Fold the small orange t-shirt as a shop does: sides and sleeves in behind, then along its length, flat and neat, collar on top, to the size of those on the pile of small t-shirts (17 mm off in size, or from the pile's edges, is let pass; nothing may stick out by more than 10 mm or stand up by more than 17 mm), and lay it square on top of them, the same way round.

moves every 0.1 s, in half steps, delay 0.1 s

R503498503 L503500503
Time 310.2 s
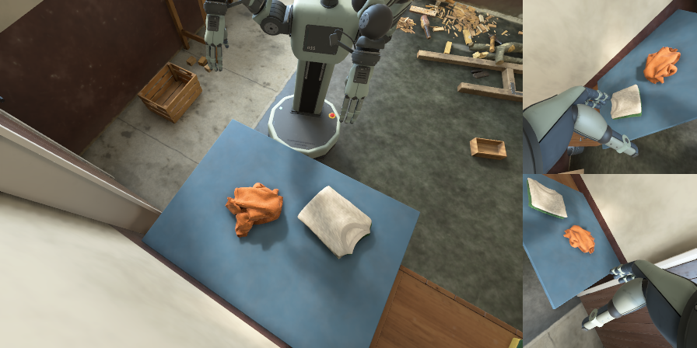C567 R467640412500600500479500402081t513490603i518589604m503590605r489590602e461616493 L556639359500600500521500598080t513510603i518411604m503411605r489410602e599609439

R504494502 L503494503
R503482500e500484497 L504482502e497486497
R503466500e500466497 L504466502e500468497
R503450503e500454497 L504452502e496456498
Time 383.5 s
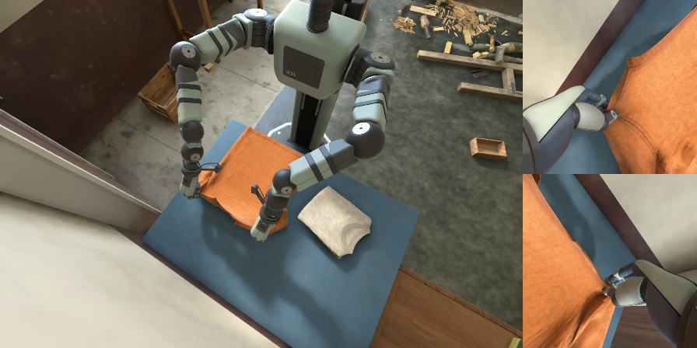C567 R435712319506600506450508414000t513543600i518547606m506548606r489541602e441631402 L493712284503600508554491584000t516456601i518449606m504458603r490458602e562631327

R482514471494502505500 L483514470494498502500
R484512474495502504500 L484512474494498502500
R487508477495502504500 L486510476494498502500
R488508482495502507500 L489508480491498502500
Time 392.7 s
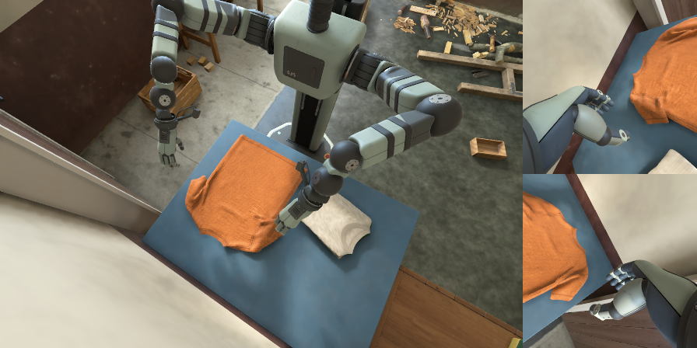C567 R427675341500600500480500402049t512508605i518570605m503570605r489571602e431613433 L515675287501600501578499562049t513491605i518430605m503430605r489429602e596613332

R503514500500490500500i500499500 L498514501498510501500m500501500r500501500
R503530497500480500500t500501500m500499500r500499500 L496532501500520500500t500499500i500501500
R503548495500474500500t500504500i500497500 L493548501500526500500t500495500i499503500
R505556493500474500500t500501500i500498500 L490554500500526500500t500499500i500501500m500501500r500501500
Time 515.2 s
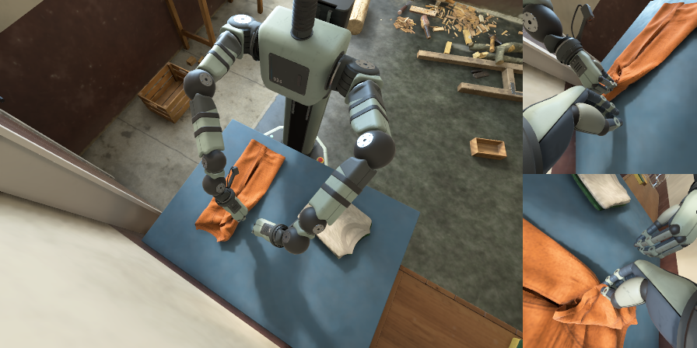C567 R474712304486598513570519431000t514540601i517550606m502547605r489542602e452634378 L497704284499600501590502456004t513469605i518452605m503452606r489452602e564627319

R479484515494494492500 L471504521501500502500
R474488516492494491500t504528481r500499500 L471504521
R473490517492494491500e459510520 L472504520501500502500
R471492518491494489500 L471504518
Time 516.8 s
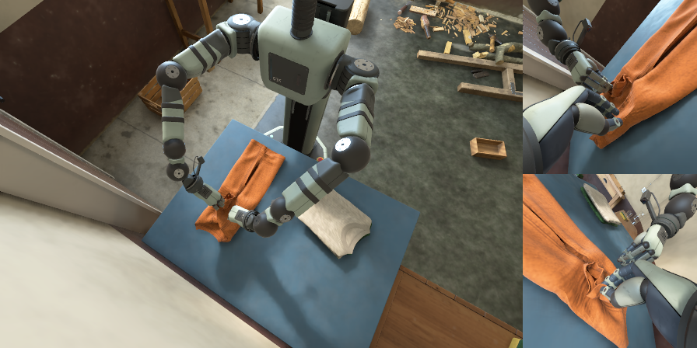C567 R454714312511599493581487442000t515540601i518550606m506547605r489541602e427641394 L475711297494600504590507456004t513469605i518452605m503452606r489452602e553635319

R500510503 L492514509500500503500
L498514507
L498512504
L500512503
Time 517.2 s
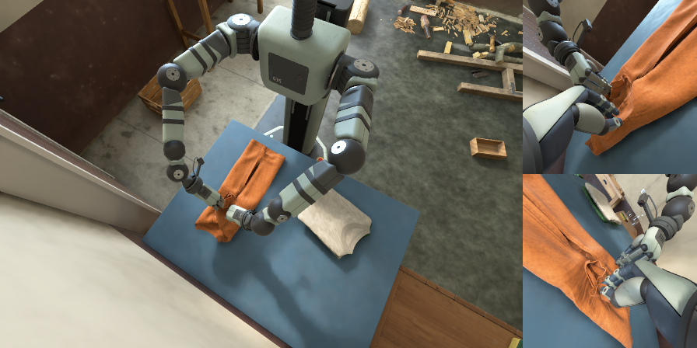C567 R454717313511599492581486443000t515540601i518550606m506547605r489541602e427643394 L473715298492600504589509456004t513469605i518452605m503452606r489452602e551637319

L500512503
L500512503
L501510502
L503508503
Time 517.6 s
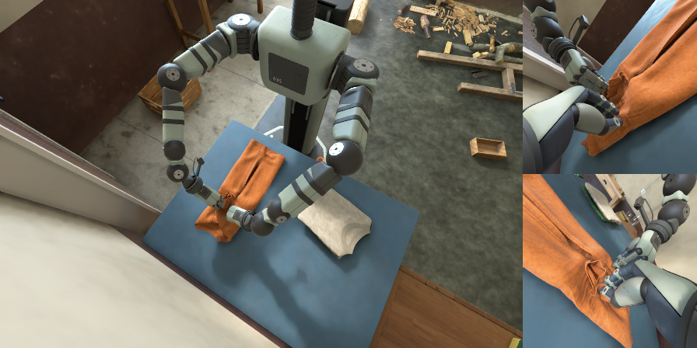C567 R454716313511599492581486443000t515540601i518550606m506547605r489541602e427643393 L473718298492600504589509456004t513469605i518452605m503452606r489452602e550639319

L501506504
L501504504
hold
hold
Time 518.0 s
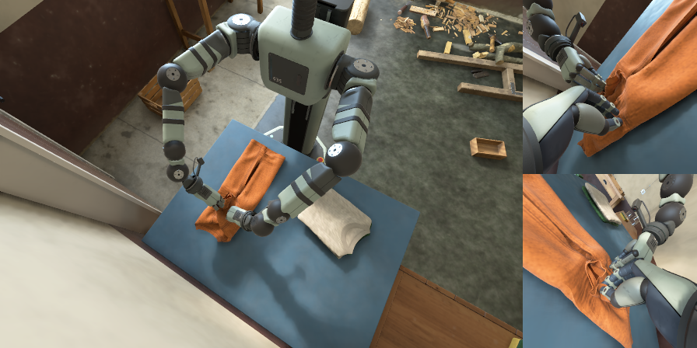C567 R454716313511599492581486443000t515540601i518550606m506547605r489541602e427643393 L473719298492600504589509456004t513469605i518452605m503452606r489452602e550640319

L501498502
Lt500501500
hold
hold
R503500500 L504500502
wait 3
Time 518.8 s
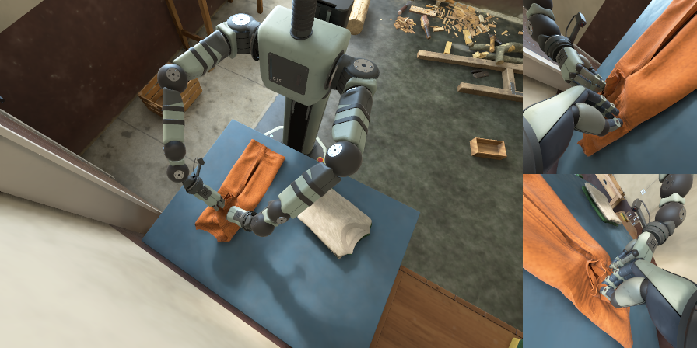C567 R454717312511599492581486443000t515540601i518550606m506547605r489541602e428643393 L473719298492600504589509456005t513470605i518452605m503452606r489452602e550640319

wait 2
Lt500499500
R500498503
L501500502
R498498504 L501502502
R498500504 L500504503
R495500504 L500504503
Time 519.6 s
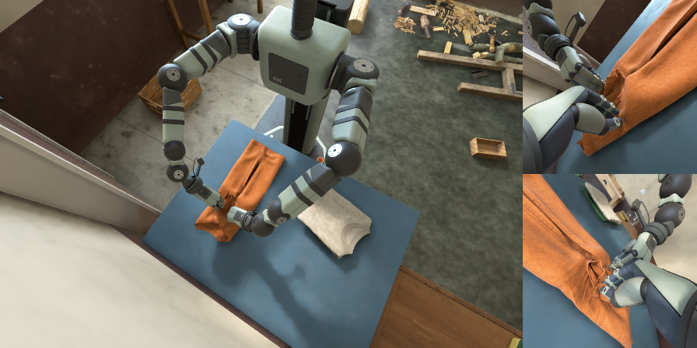C567 R454717312511599492581486443000t515540601i518550606m506547605r489541602e428643393 L473720298492600504589509456004t513469605i518452605m503452606r489452602e550641319

R495500504 Lt500501500
R494500505497498500500
R492502506
R492504506499498498500 Lt499501500
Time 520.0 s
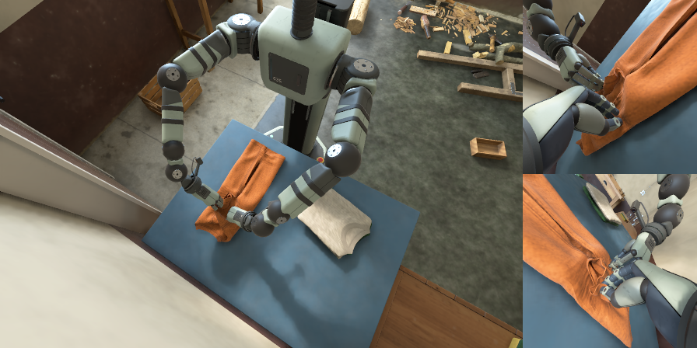C567 R452717313512599491581485444000t515540601i518550606m506547605r489541602e427643394 L473720298492600504589509456004t513469604i518452605m503452606r489452602e550641319

R492502506
R491502508499498498500
R491502508499498498500
R492502506499498498500 Lm500499500
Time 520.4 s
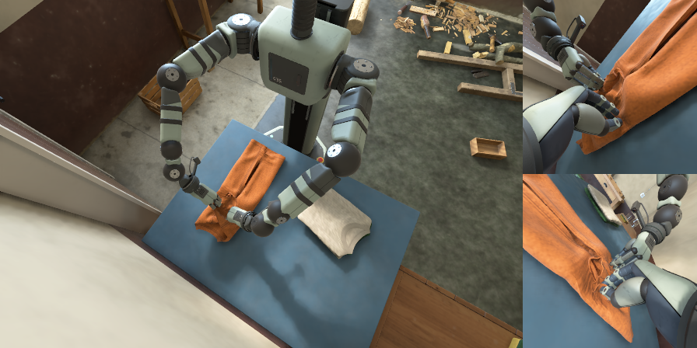C567 R450718314513599491582484445000t515540601i518550606m506547605r489541602e426644394 L473720298492600504589509456004t513469604i518452605m503452606r489452602e550641319

R495500507499498498500
R497500505499498498500
R498500504
hold
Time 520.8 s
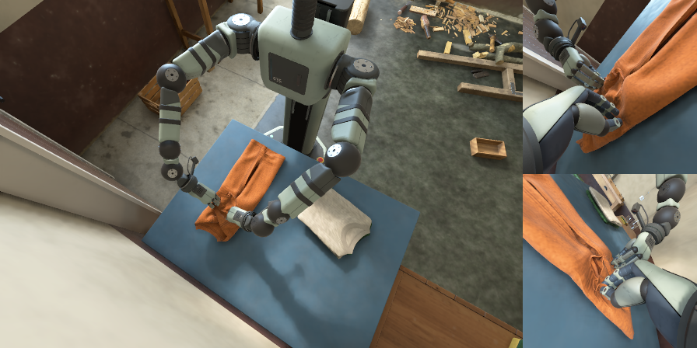C567 R449718314514599490582483446000t515540601i518550606m506547605r489541602e426645395 L473720298492600504589509456005t513469604i518452605m503452605r489452602e550641319

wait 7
Lt500501501
hold
hold
hold
Lt499501500
hold
hold
R500498503501500502500
Rt502523487i498478490m498490495r500501500
R498498504503500503500t499507497i499489496m498497498r500505500
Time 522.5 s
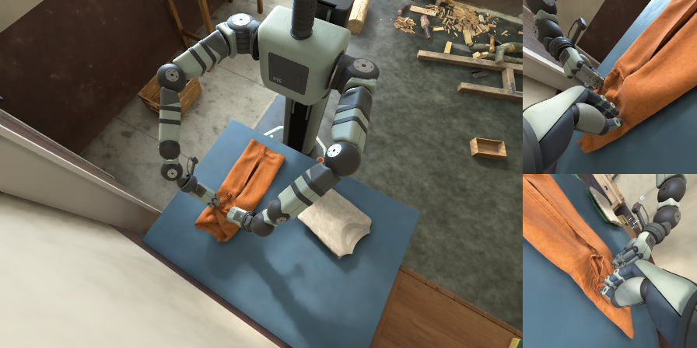C567 R449718314514599491583484446000t515540601i518550606m506547605r489541602e426645395 L473720298492600504589509456005t513470605i518452605m503452605r489452602e550641319

R498500504503500503500t498493503i499496499m498501500r500507500 Lt499501500
R498498504503500503500t498486503i499502499m500505500r500510500
R498498504503500503500t498489503i499498499m500502500r500504500
R498498504501500504500t499490501i500503499m500504500r500504500
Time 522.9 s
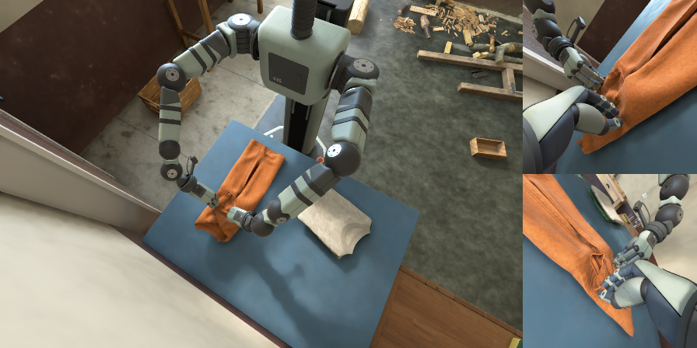C567 R448718315512599493583486446006t513531604i518550605m503550605r489550602e426644395 L473720298492600504589509456005t513470605i518452605m503452605r489452602e550641319

R498500504501500504500t499497500i500501500m500501500r500501500
R497498505503500503500t500496500i500505500m500504500r500505500
R497498505503500503500t500499500i500502500m500502500r500502500
R497498505503500503500t500496500i500505500m500504500r500505500
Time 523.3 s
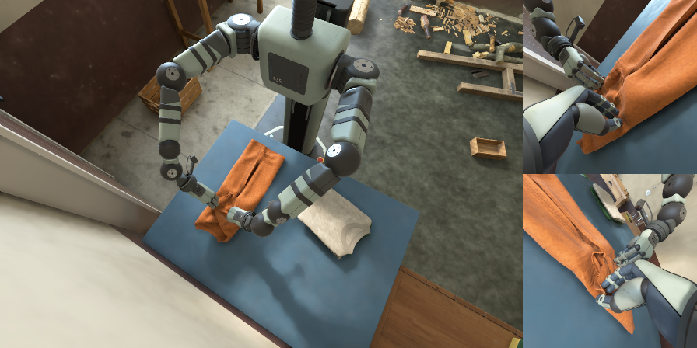C567 R447718316509599494583489446015t512525605i517553605m503553605r489553602e427643394 L473720298492600504589509456005t512470605i518452605m503452605r489452602e550641319

R498498507503500503500t500499500i500501500m500501500r500501500
R497498505503500503500t500496500i500504500m500504500r500504500
R495498507501500504500t500495500i500506500m500506500r500506500 Lt500501499
R493500508501500504500
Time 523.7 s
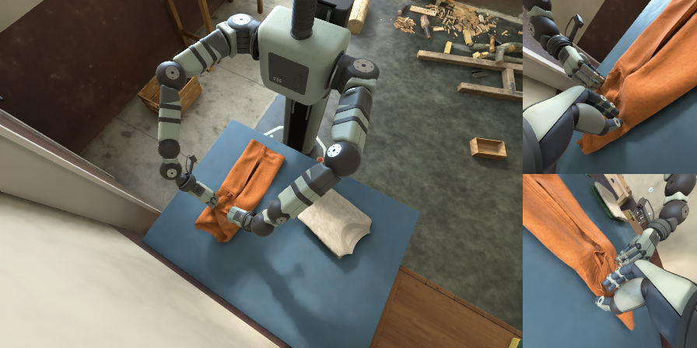C567 R446718316507600496583492445021t512522605i517556605m503556605r489557602e427642394 L473720298492600504589509456005t513470605i518452605m503452605r489452602e550641319

R492498509503500503500i500503500r500503500
R492498512503500503500
R492498512503500503500 Lt500498499i500503499m500502499r500502500
R493498513 Lt501491497i500507497m500504498r500506500
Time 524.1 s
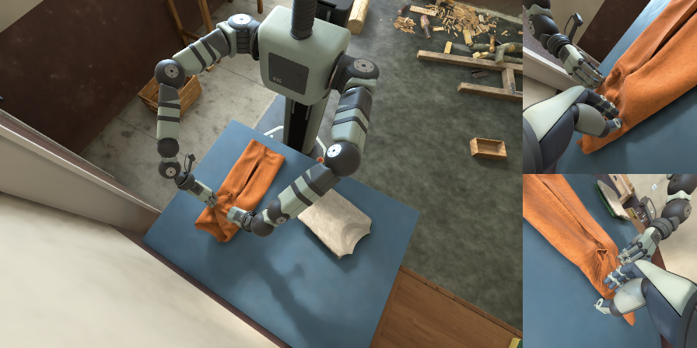C567 R445718318504600497584495445029t512519605i518561605m503561605r489561602e426640395 L473720298492600504589509456005t513470603i518452605m503452605r489452602e550641319

R496496511501500502500t500501500i500499500m500499500r500499500 Lt502484495i499510496m500505498
R502492509503504503500 Lt502483493i499509496m500505498
R508484509503508503500t500502500m500498500
R513474510500510503500t501503500m500499500r500496500 Lt502492496i500507497r500501500
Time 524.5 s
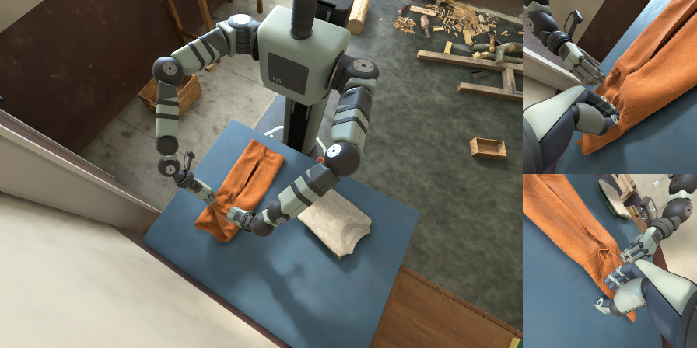C567 R444717320502600499583497444028t512519605i517560605m503560605r489560602e426639396 L473721298492600504589509456000t512461601i517456604m503456603r489457603e550641319

R517468512501510502500t501510498i500496499m500498499r500495500 L503498503t502496499i500505498m500501500
R517464512501510502500t500501500i500498500m500498500r500498500 Lt502499500i500504499m500500501
R519462511501510502500t500505499i500498500r500498500e494482512 Lt501501501i500503500m500499501r500501499
R516468510501510502500t501514495i500492498m500495499r500499500 Lt501502501i500502500
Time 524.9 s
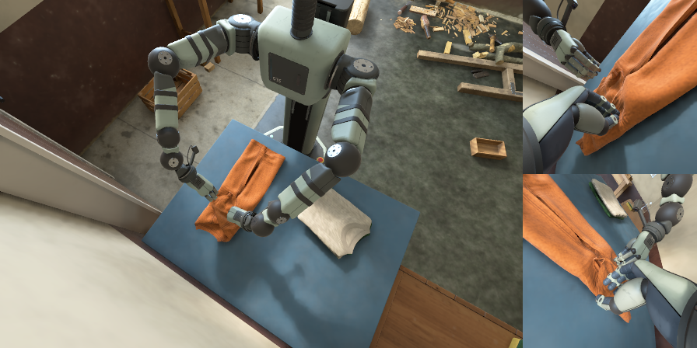C567 R447711322501600499578499438020t513525604i517557605m503558605r489557602e424633399 L473720298492600504589509456000t512462602i518456604m503456604r489458603e550641319

R512474508501508502500t500498500i500499500m500498500 Lt501502501r500502500
R508484507501506502500t500503500i500498500m500498500 Lt501502501
Rt499491503i500503502m500501501r500501500 Lt501503501i500501500
Ri500501501 Li499500500m500499501
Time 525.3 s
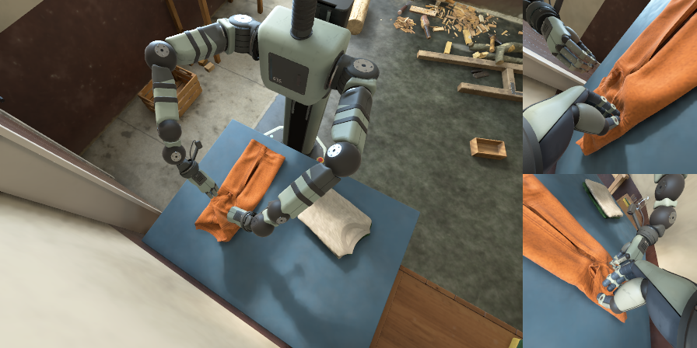C567 R449706323500600500575500434013t513529603i517554605m503555605r489555602e423630402 L473720298492600504589509456000t512465603i518456605m503456604r489460602e550641319

hold
R501500502t500497500i500501500m500501500 L503498503500502500500t500502501i500499500
R497498503500502500500 L503492503501506502500
R494498502500506500500 L502486506501512502500t500502501
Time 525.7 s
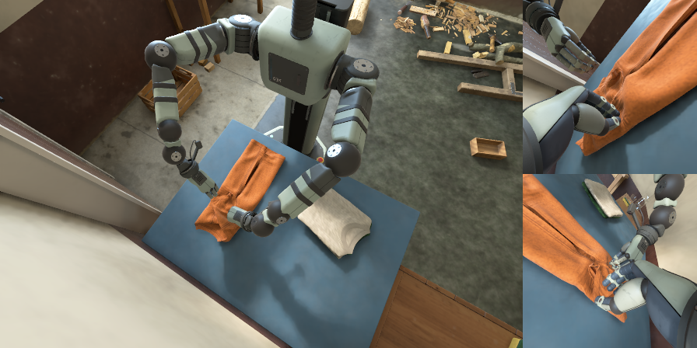C567 R449706323500600500575500434020t512523604i518556605m503556605r489556602e423630402 L473720298492600504589509455000t512467604i517456605m503455605r489460602e550641319

R488496502500508500500t500498500i500501500m500501500r500501500 L502482509501516502500
R487496503500510500500i500501500m500502500r500502500 L502478512500516500500
R483494504500510500500i500502500 L503480513501516502500
R481494505500508500500t500499500 L503486513500518503500t500501500i500497500m500497500r500493500
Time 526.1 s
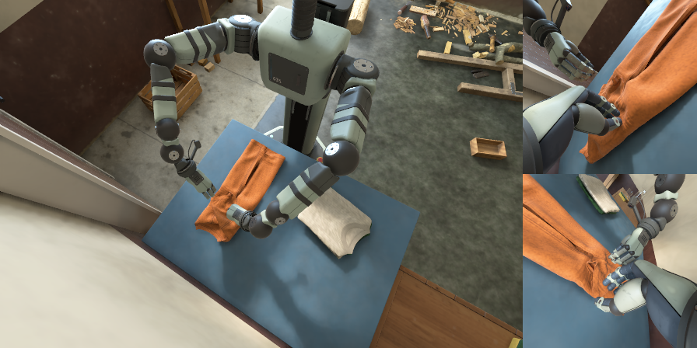C567 R446706323500600500571500429023t512521604i518557605m503558605r489558602e422630403 L473717300492600506584510446001t512468604i518455605m503455605r489460602e549640320

R480494504500508500500t500498500m500501500r500501500 L503492516501522502500r500494499
R480494504500508500500i500501500m500501500r500501500 L501496520503526503500r500493500
R478494505500510500500i500501500m500501500r500502500 L500500523503528503500
R478494505498510501500t500499500i500501500m500501500 L500500523503530503500
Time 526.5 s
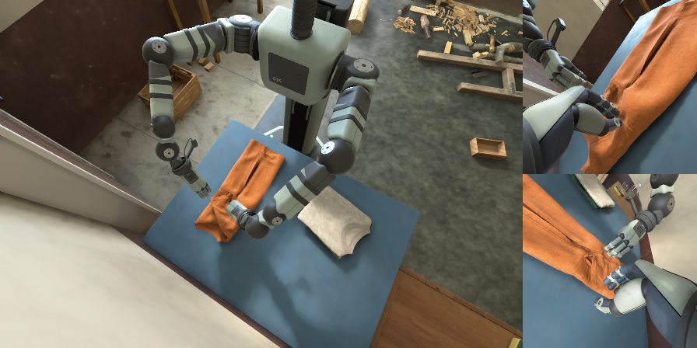C567 R442705323500600500566500425026t512520604i518559605m503559605r489559602e421629405 L473715303491599509573512433004t512469604i518453605m503452605r489453602e546640321

R478494505498508501500t501498500i500501500m500502500 L500500526504530502500
R478494505500508500500i500501500r500501500 L500500523504530502500
R477494503500508500500i500502500r500501500 L501500520503530503500
R478496505500508500500t500499500m500501500r500501500 L501502514503528503500
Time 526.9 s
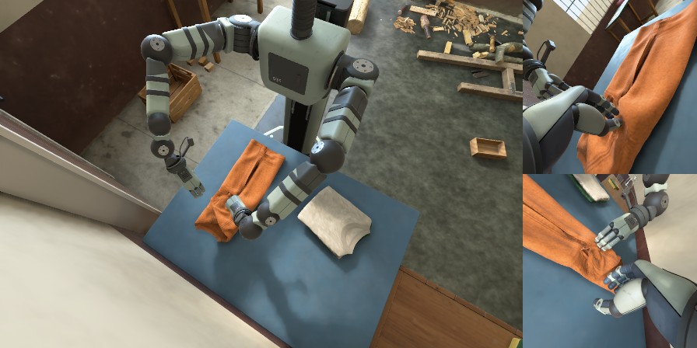C567 R437704324500600500561500421030t513518604i518560606m503561605r489561602e419629407 L473716307492599513557515419004t512469604i518452605m503452605r489452602e541643323

R480494504500510500500t500498500i500502500m500501500r500502500 L501504507503518503500
R481494502500510500500m500501500 L503508503
R484494503500508500500i500501500m500502500 L503512503
R487496503500508500500t500499500i500501500r500501500 L505516503500500500500
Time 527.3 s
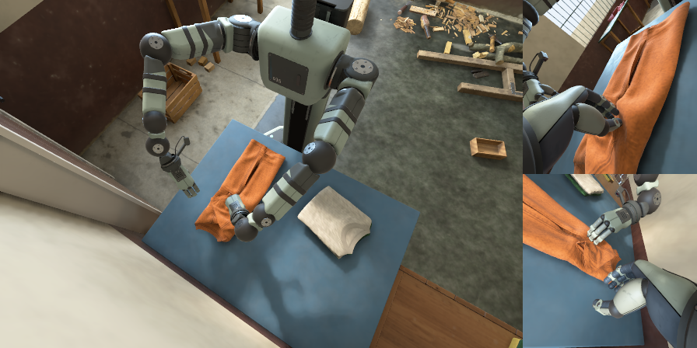C567 R432703324500600500556500417033t513517604i518562606m503562605r489563602e418629409 L472717309492599515548517414004t512469604i518452605m503452605r489452602e537648325

R490496503500508500500t500498500i500501500r500501500 L503516503
R491496502500508500500i500501500m500501500 L503514503t500502500i500498500m500498500r500498500
Rt500499500 Li500497500r500497500
R500498503 L502500506i500498500
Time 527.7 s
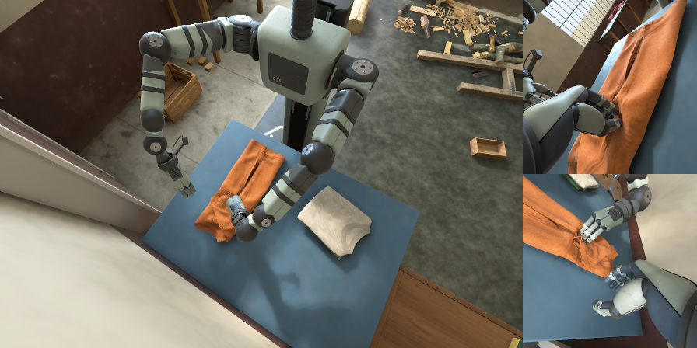C567 R429703324500600500552500414036t513515604i518563606m503563605r489564602e418629410 L472721309492599515547517414005t512470604i518452605m503451605r489451602e536651325

L501498507501500502500t500505500i500496500m500496500r500496500
L499498508i500498500m500498500r500498500
L499498508t501508500i500495500m500495500r500496500
L499498508t501506501i500498500m500498500r500498500
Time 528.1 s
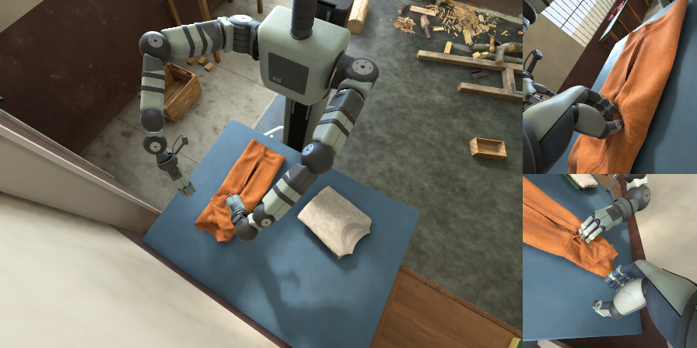C567 R429703325500600500551500414036t513515604i518563606m503564605r489564602e418629410 L472720309491598516547518414012t512473604i518448605m503448605r489447602e536651325

L501498507t500508500i500495500m500495500r500495500
L501498507t500507500i500497500m500497500r500497500
L501500507499500498500t500509500i500495500m500495500r500495500
L501500507496500498500t500507501i500497500m500497500r500497500
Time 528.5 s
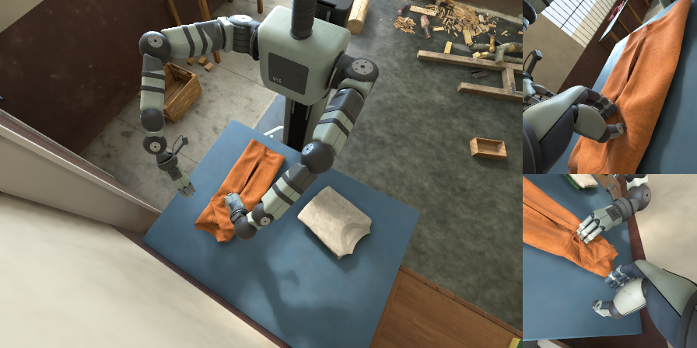C567 R429703325500600500551500414036t513515604i518563606m503564605r489564602e418629410 L471720311492598516547518414023t513480604i518443605m503444605r489443602e536650325

L502500509496500498500t500509501i500495501m500495501r500495500
L502500509496500498500m500497501r500497500
L501500507496500498500t500509500i500495500m500495500r500495500
L501500507t500506500i500499499m500498499r500499500
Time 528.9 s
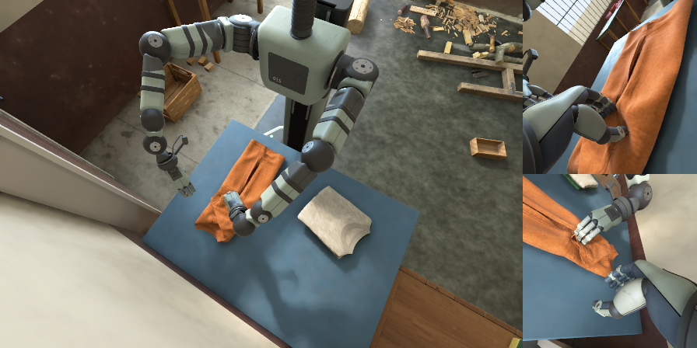C567 R429703325500600500551500414036t513515604i518563606m503564605r489564602e418629410 L471720312493599512547514413034t512485604i518439606m503439606r489438602e536648325

L501500507499500498500t501508500i500496500m500496500r501496500
L501500507497500497500t501506500i500498500r501498500
L501500507t501508500i500494500m500494500r500495500
L501500507497500500500t500505500i500497500m500497500r500498500
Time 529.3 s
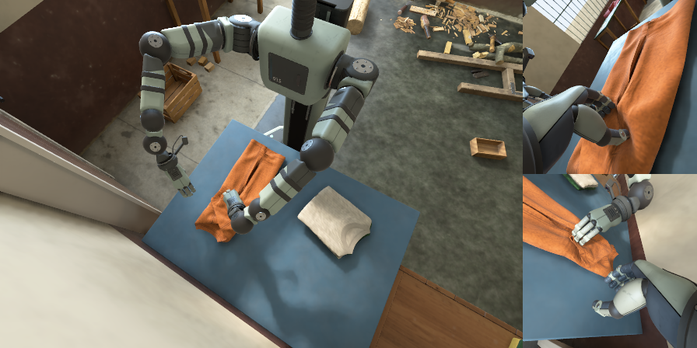C567 R429703325500600500551500414036t513515604i518563606m503564605r489564602e418629410 L470720313495599511548512413043t513491604i518435605m503435606r490434602e535646326

L501500507497500500500t500507500i500495500m500495500r500495500
L502500506t500505500i500498500m500497500r500497500
L501500507499500498500t501508499i500495500m500493500r500494500
L501500507t501505500i500497500m500497500r500497500
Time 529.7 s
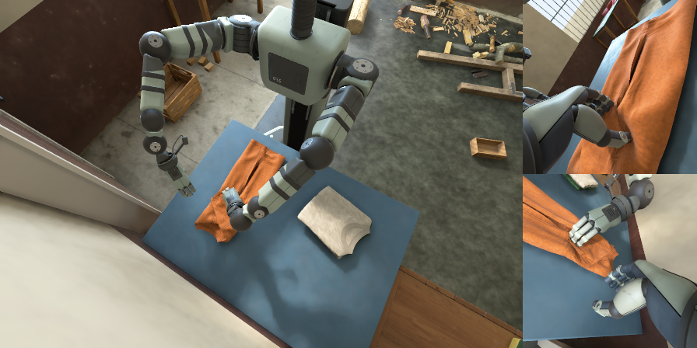C567 R429703325500600500552500414036t513515604i518563606m503564605r489564602e418629410 L469720314495599509548510413052t512495604i518430605m503430605r490430602e535645326

L501500507t501508499i500495500m500495500r500495500
L501500507498500501500
R503498500 L501500507497498500500t501508499i500495500m500495500r500495500
L501498507t500505500i500497500m500497500r500497500
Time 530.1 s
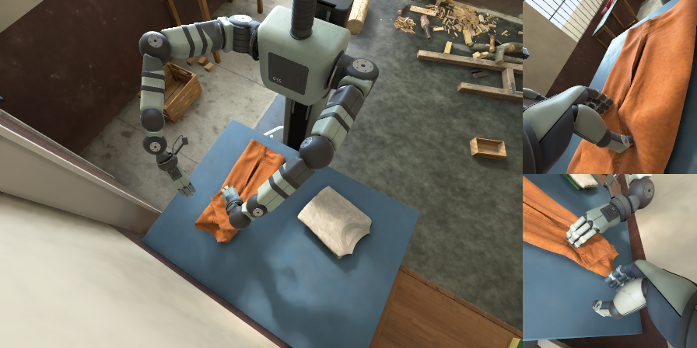C567 R429703325500600500551500414036t513515604i518563606m503564605r489564602e418629410 L469720315496600508548509412063t513501604i518425605m503425605r490425602e534644326

L501498507t500506500i500495500m500495500r500495500
L499498506
Lt500502500
hold
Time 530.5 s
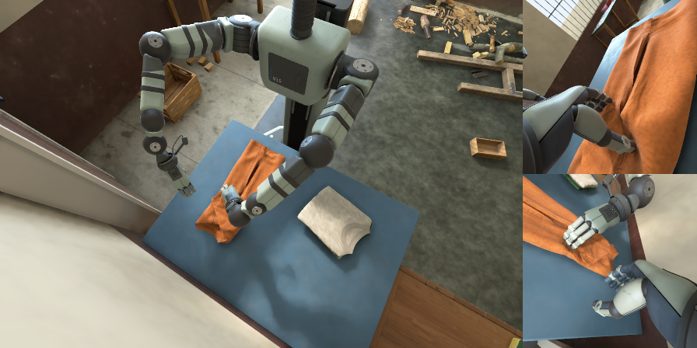C567 R429703324500600500551500414036t513515604i518563606m503564605r489564602e418629410 L468720316496600507548508413074t513507604i518420605m503420605r490419602e534643326

Lt500499500
Lt500494501i500503500m500501500r500502500
Lt500487502i500506501m500503500r500506500
Lt500483502i500509501m500505500r500506500
L504500502t500489501i500505500r500505500
Lt500496500i500501500r500503500
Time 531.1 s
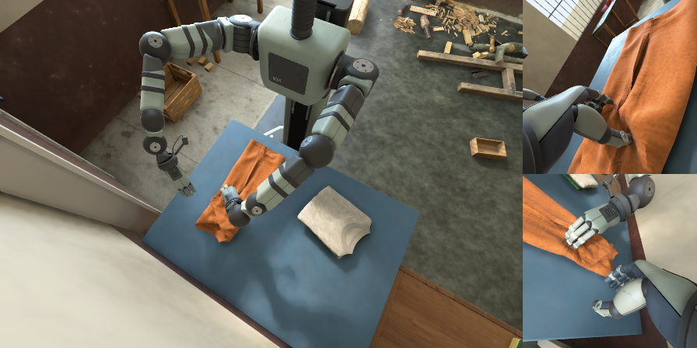C567 R429703324500600500552500414036t513515604i518563606m503564605r489564602e418629410 L468720316496600507548508413057t513495606i518427606m503423605r490425602e534643326

Lr500503500
Lt500501500m500501500r500503500
Lt500502500
Lt500503499i500499499
hold
L503500503t500503500i500498500m500499500
L502500506t500505500i500496500m500496500r500495500
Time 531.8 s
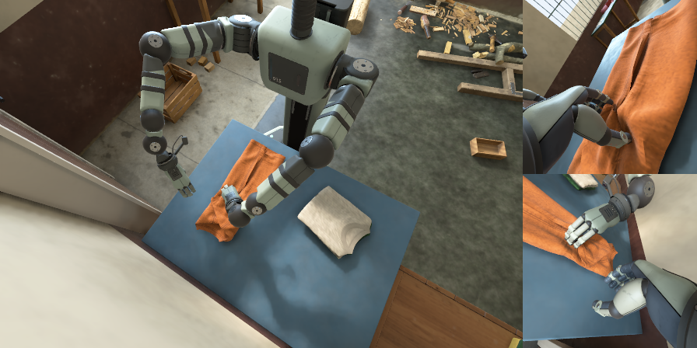C567 R429703325500600500551500414036t513515604i518563606m503564605r489564602e418629410 L468720316496600507548508413058t512496605i518426605m503425605r490429602e534643326

L501500507499500498500t500504500m500497500r500493500
L501500507t500506500i500494500m500494500r500489500
Lt501509499i500492500m500493500r500490500
Lt501509499
